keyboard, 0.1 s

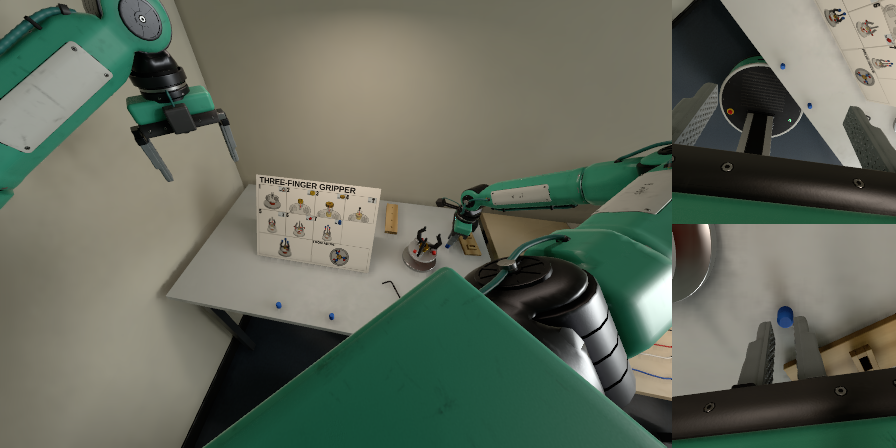R 434 659 531, -1 100 1, 40 -1 92, 17. L -258 237 379, 0 100 0, 82 0 57, 110. Base. Camera 706, 0 73 68, 100 0 0

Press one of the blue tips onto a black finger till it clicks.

R> d1 f3
